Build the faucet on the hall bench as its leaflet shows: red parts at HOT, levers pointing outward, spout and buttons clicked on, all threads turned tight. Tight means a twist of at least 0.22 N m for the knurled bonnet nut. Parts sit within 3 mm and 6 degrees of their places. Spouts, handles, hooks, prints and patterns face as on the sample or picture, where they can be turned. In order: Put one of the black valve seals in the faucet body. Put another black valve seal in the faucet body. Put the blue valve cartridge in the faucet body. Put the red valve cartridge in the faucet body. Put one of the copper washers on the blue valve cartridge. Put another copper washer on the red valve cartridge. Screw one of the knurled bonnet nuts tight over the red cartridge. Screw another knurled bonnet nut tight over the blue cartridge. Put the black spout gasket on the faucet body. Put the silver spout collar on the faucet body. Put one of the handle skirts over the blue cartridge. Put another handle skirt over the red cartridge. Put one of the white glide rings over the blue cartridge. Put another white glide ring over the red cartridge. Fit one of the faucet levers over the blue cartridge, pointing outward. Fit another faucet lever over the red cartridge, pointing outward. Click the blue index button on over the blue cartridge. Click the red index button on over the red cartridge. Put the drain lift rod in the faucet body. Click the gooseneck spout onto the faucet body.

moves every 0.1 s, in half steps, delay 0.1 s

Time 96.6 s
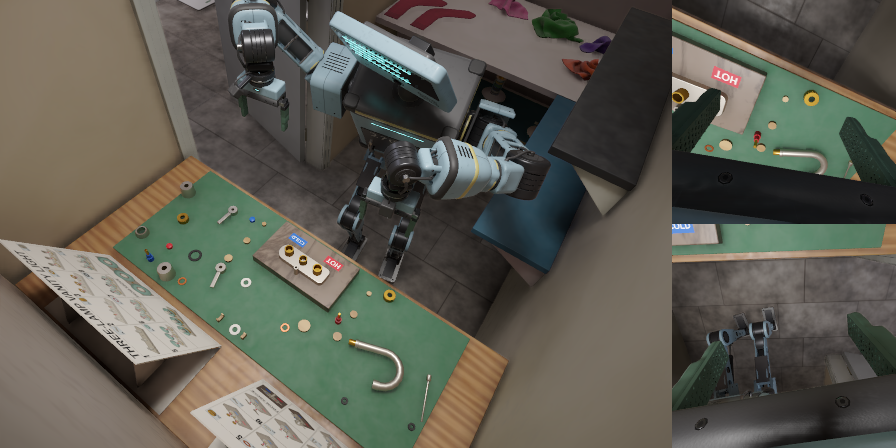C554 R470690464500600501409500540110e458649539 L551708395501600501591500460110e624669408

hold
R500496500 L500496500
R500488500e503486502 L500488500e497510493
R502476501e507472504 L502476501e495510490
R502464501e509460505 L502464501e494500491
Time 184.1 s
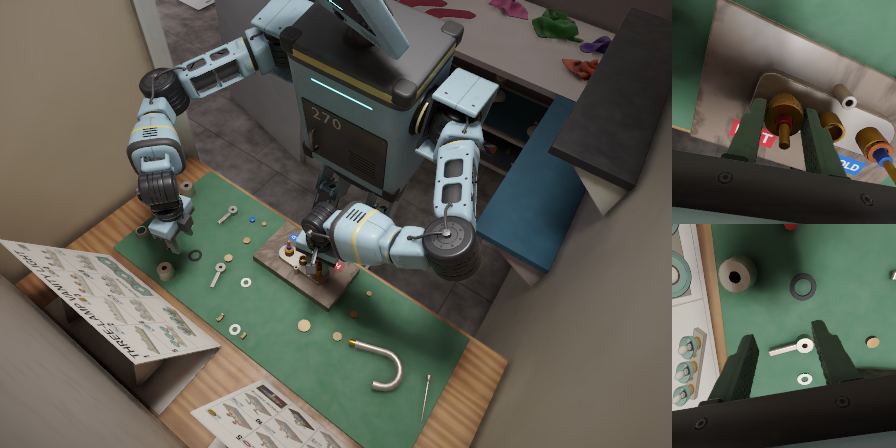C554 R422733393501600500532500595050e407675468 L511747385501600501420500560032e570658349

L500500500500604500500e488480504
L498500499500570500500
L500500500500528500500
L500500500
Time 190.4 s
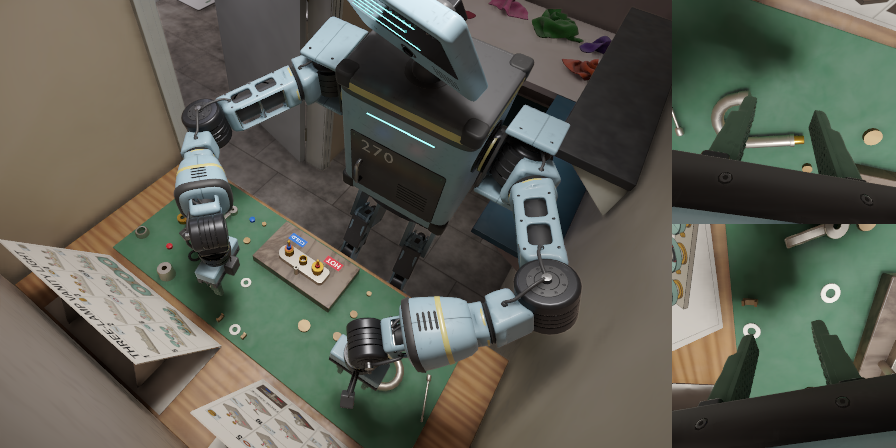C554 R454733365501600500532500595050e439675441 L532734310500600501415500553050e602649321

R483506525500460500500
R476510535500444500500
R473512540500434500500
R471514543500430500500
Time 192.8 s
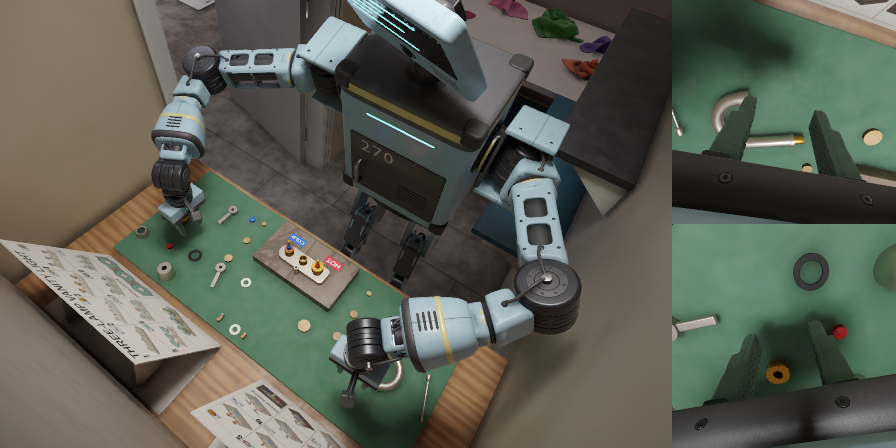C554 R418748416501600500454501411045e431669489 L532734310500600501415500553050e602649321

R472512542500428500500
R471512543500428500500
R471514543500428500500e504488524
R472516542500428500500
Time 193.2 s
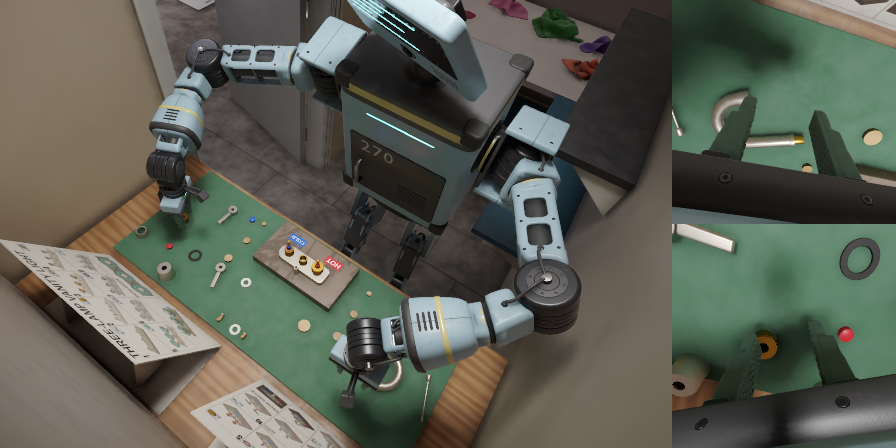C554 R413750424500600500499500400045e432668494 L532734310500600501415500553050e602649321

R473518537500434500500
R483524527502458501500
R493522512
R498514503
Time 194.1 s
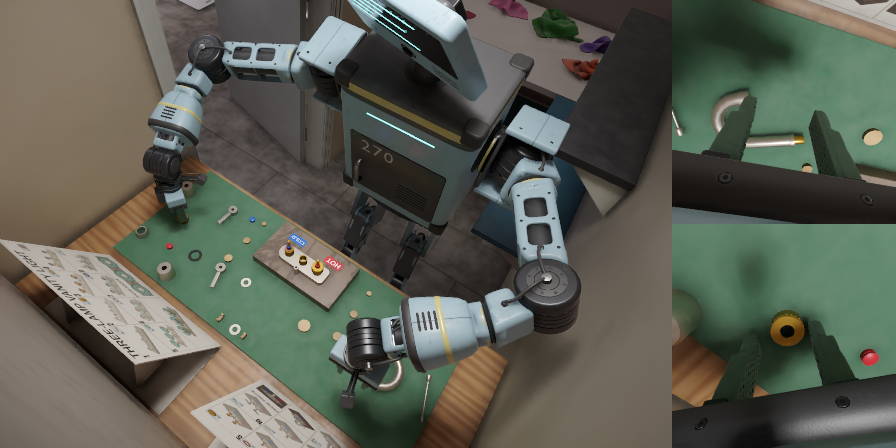C554 R407756432500600500542500409045e432668497 L532734310500600500415500553050e602649321

R499522494
R499526497
R500522500
R502514501
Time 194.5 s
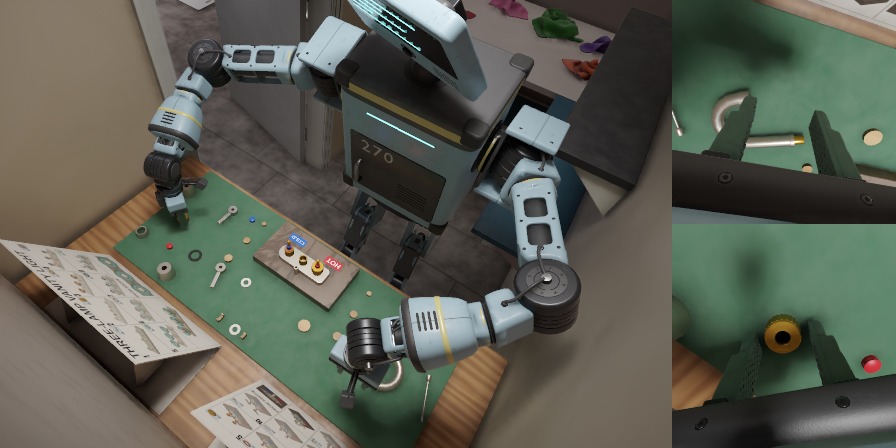C554 R407761431501600500542499409045e432670494 L532734310500600501415500553050e602649321

R502506501
R500502500
hold
R500500500500500500480
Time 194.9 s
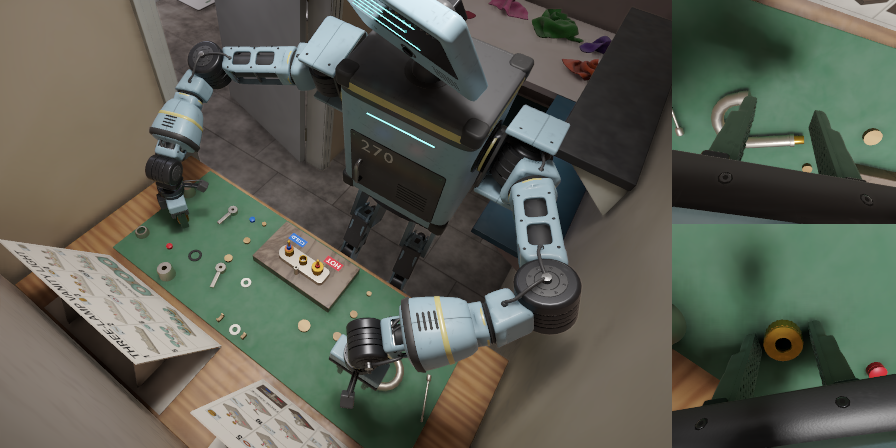C554 R407762431501600500542499409045e432670494 L532734310500600500415500553050e602649321

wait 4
R500500500500500500492
hold
hold
R503484499
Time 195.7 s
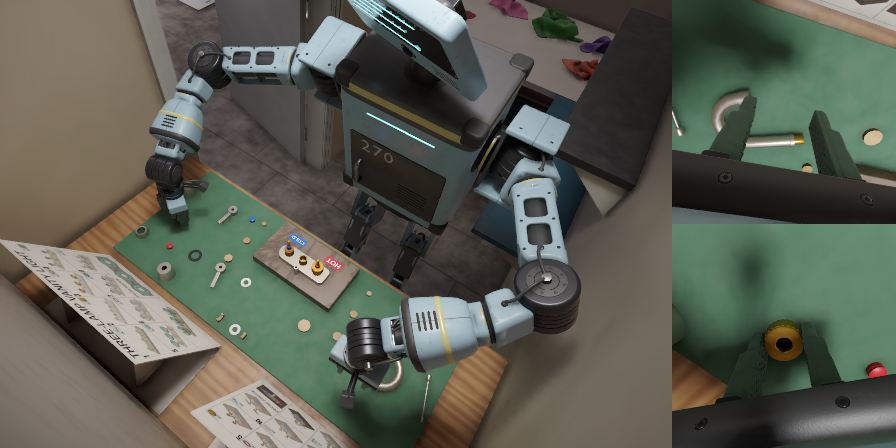C554 R407762431501600500542499409032e432670494 L532734310500600501415500553050e602649321

R512470496500498500500
R541462483500484500500
R572462471500470500500
R590462464500462500500
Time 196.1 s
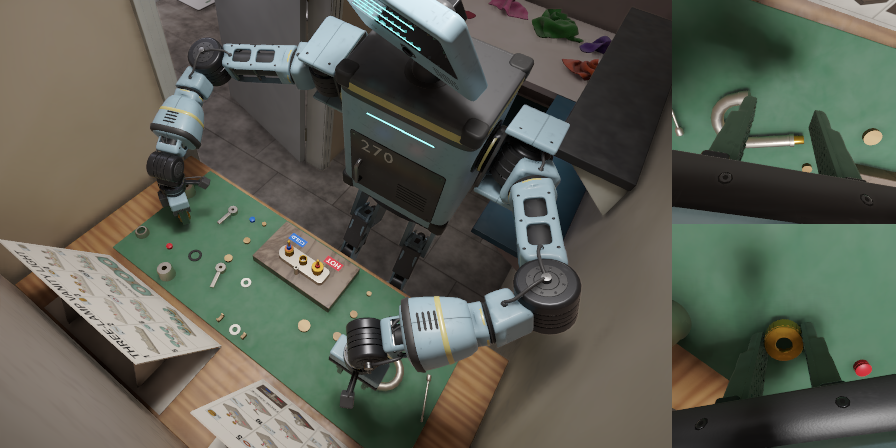C554 R413756429500600500549499413032e432668496 L532734310500600500415500553050e602649321

R597464461500460500500
R600466460501460498500e494494480
R600466460501460498500e493496470
R600466460500460500500e492500463
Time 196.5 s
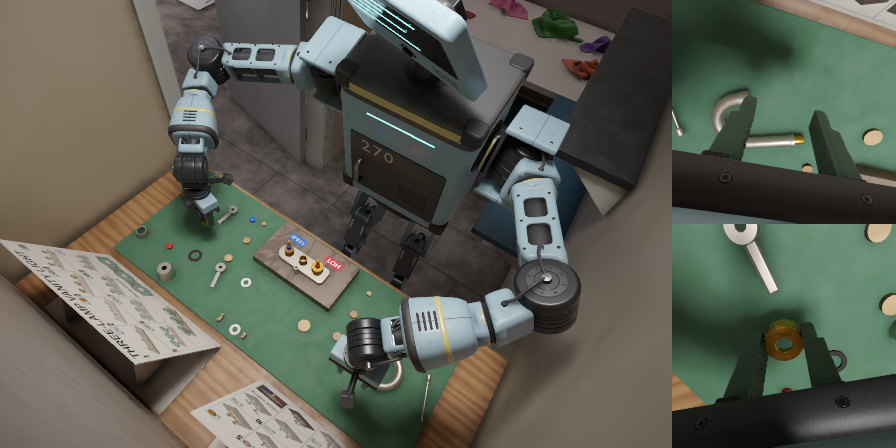C554 R431749422500600500570500428032e432667494 L532734310500600501415500553050e602649321

R601468461500460500500
R601468461501460498500
R600466460501460498500
R598466462500460500500
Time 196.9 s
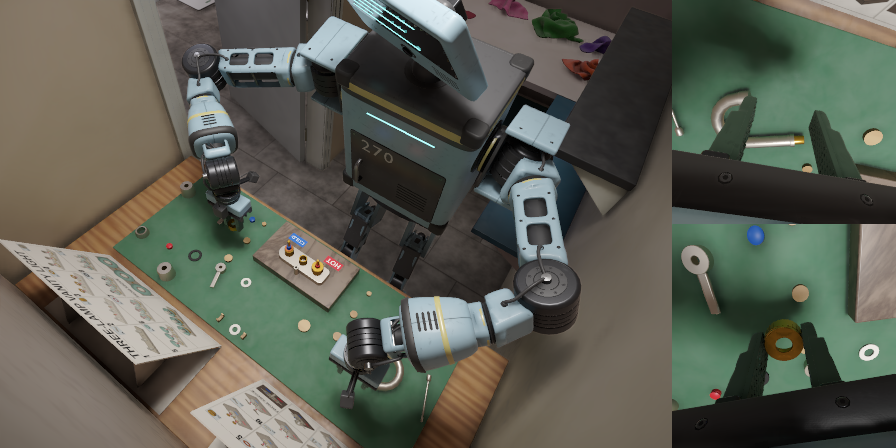C554 R456741413500600500590500456032e430668481 L532734310500600500415500553050e602649321

R597466461500460500500
R598466459500460500500e503500411
R597468461501462498500e509496405
R586472466501466498500
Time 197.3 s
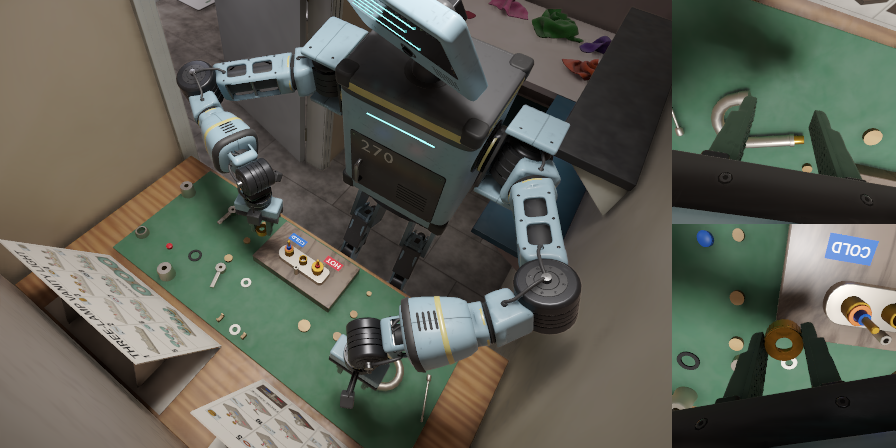C554 R477734404500600500599500484032e431669463 L532734310500600500415500553050e602649321

R571482473500472500500
R545500483498482499500
R521514492
R506514499
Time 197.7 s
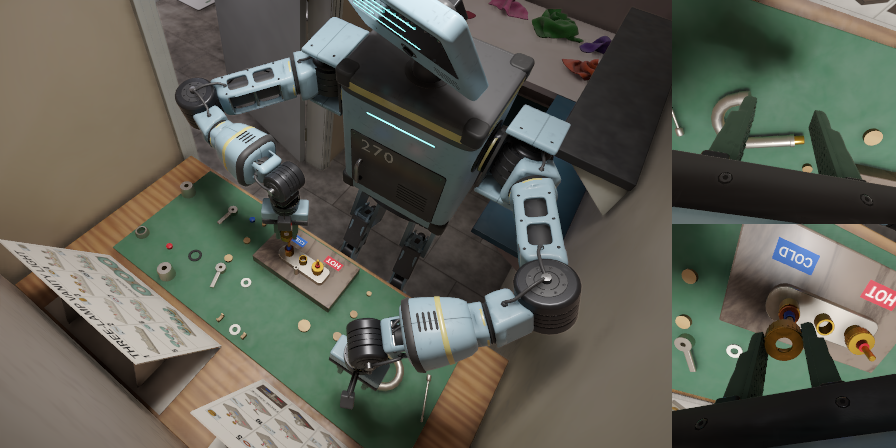C554 R490732399501600500600499502032e434670452 L532734310500600501415500553050e602649321

R501504498500500500500
hold
R500500500
hold
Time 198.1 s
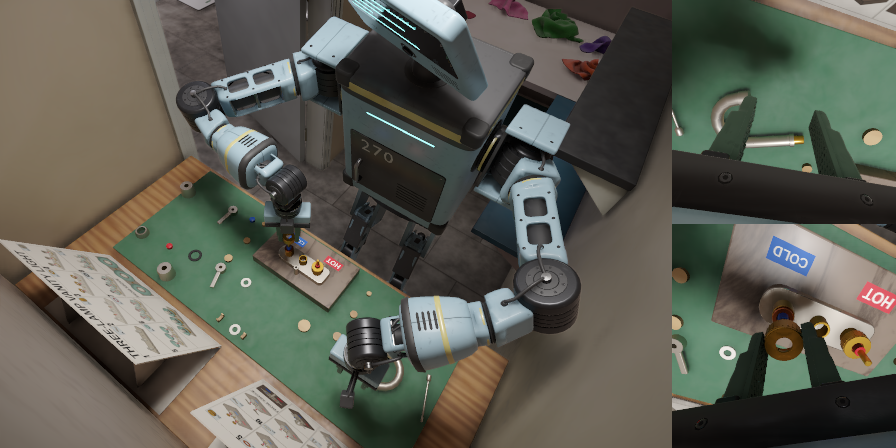C554 R490733399501600500600499502032e434671452 L532734310500600500415500553050e602649321

R499510502
R498522499
R498532499
R500538500
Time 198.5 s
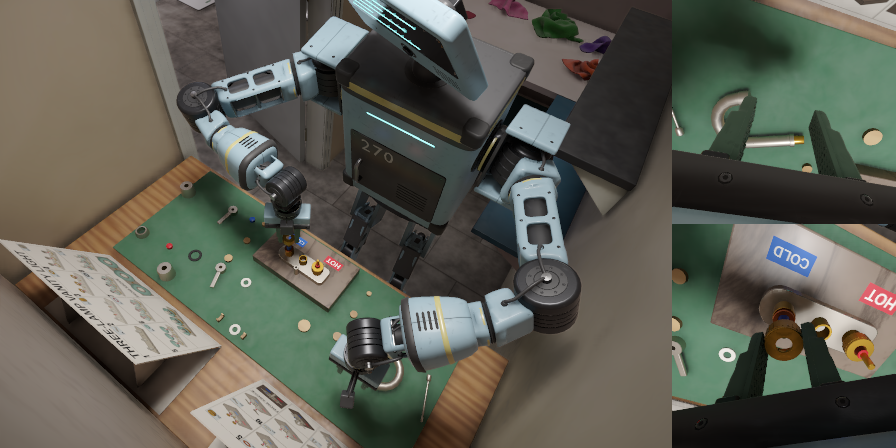C554 R490736399501600500600499502032e434673452 L532734310500600500415500553050e602649321

R500536500
R500530500
R500520500
R500512500
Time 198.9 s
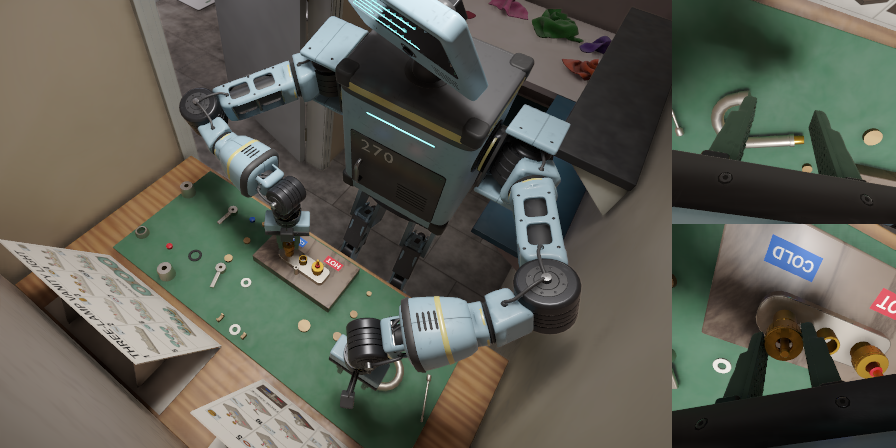C554 R490743399501600500600499502032e435676452 L532734310500600501415500553050e602649321

R500508500
R500506500
R500504500
hold
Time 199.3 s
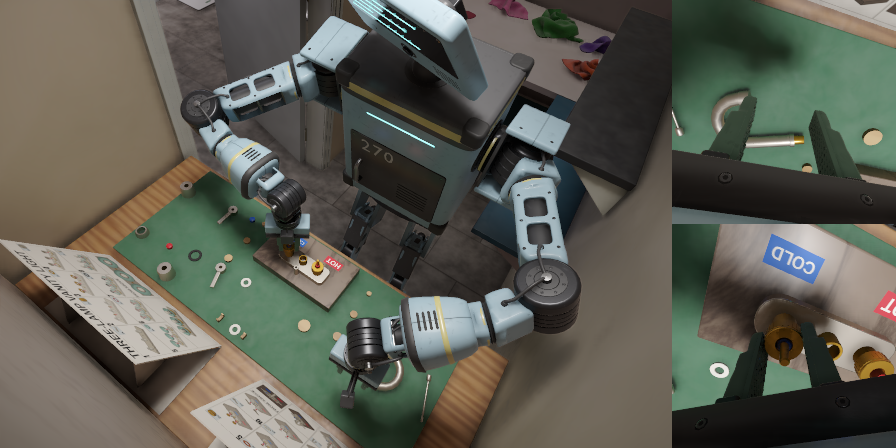C554 R490745399501600500600499502032e435677452 L532734310500600500415500553050e602649321

hold
R500502500
R500506500500508500500
R500506500500546500500
R500502500500586500500
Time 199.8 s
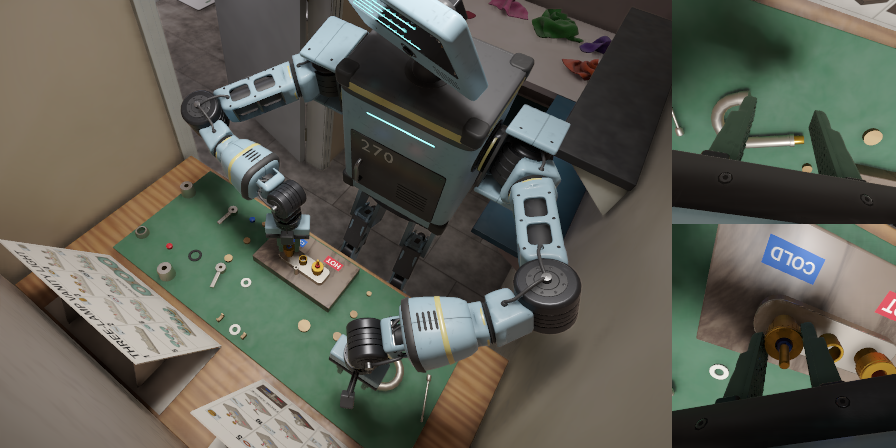C554 R490745399501600500600499500032e435677452 L532734310500600500415500553050e602649321

R500502500500604500500
R500502500500610500500e502518504
R500502500500610500500
R500502500500610500500
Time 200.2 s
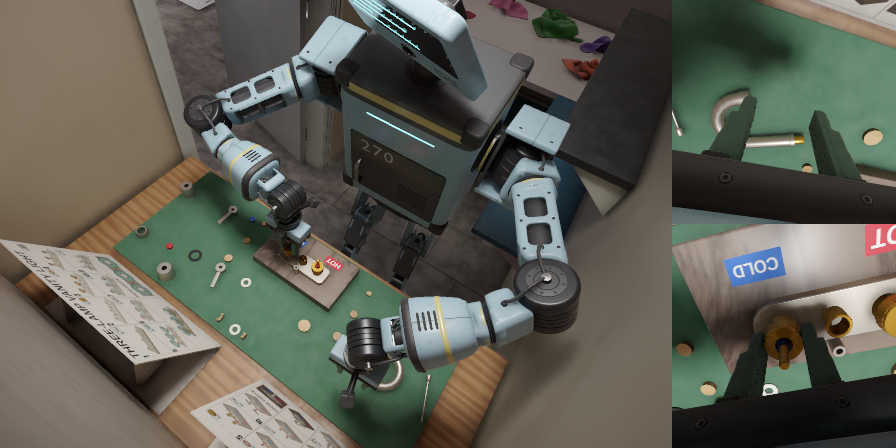C554 R490746399500600500569500428032e436682454 L532734310500600501415500553050e602649321

R500502500500610500500
R500502500500610500500
R500502500500610500500
R500502500500608500500
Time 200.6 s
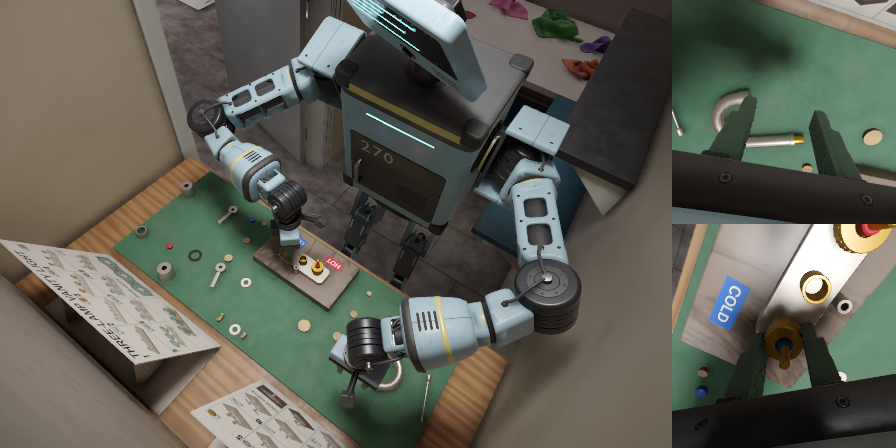C554 R490746399500600500506500400032e437686455 L532734310500600500415500553050e602649321

R500502500501608498500e507518507
R500502500501610498500
R500502500500610500500
R500502500500610500500
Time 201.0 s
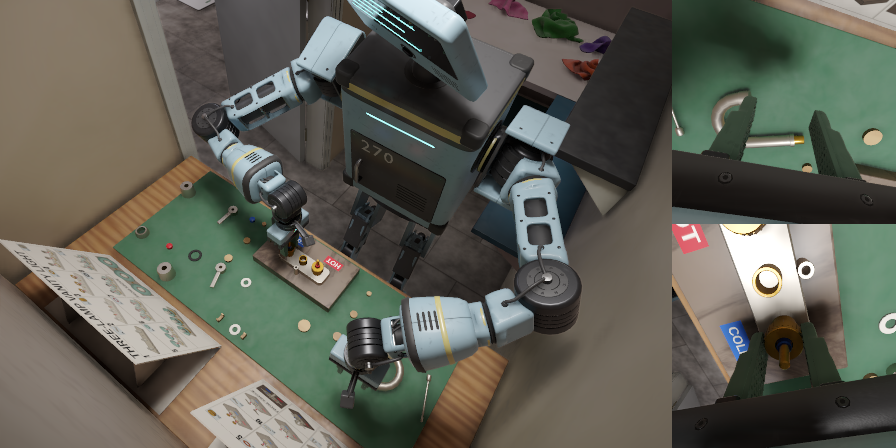C554 R490746399500600500425500434032e439692457 L532734310500600500415500553050e602649321

R500502500500608500500
R500502500500608500500
R500502500500610500500
R500502500500610500500e513522510
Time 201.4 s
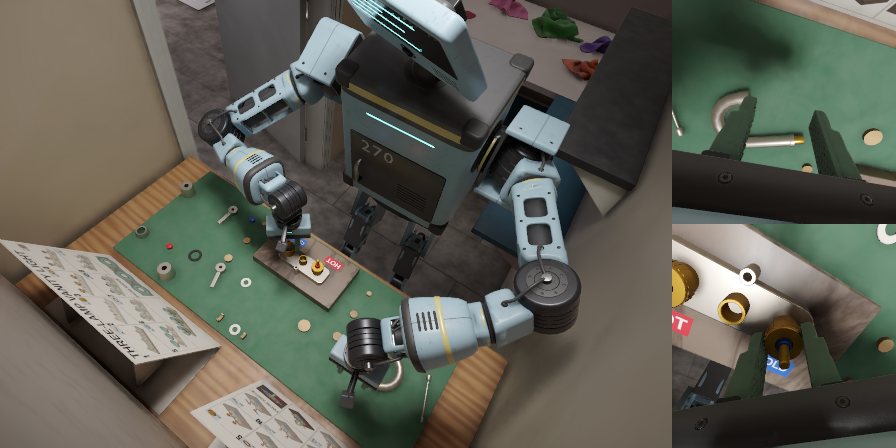C554 R490746399500600500400500508032e442698459 L532734310500600501415500553050e602649321

R500502500498610499500
R500502500500608500500
R500502500500608500500
R500502500498610499500
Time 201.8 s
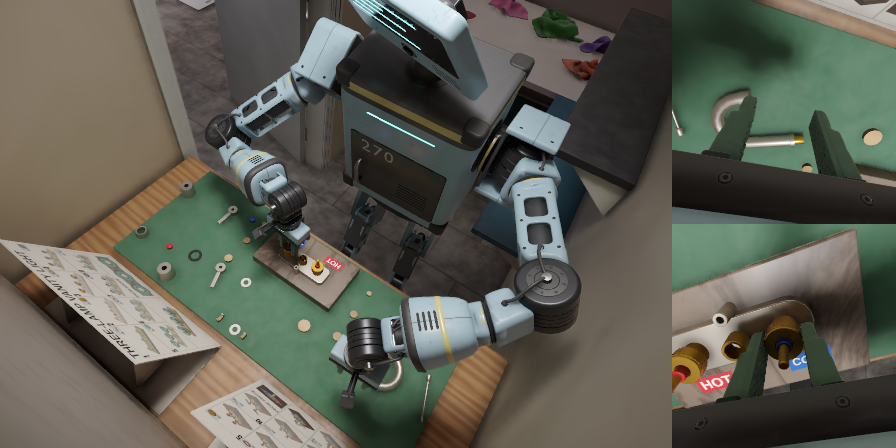C554 R490746399500600501437500578032e446704461 L532734310500600501415500553050e602649321

R500502500500610500500e519530507
R500502500500600500500
R500502500498564499500
hold
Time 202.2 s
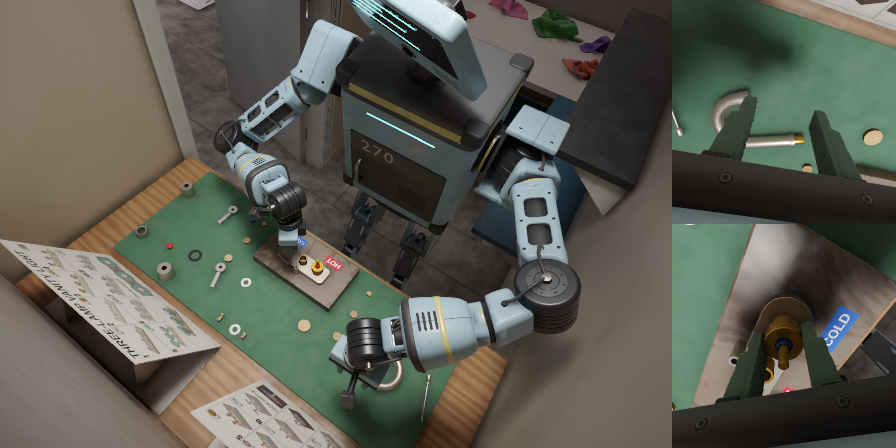C554 R490746399500600501507499600032e450710462 L532734310500600501415500553050e602649321

R500502500500504500500
hold
hold
R500502500500498500510
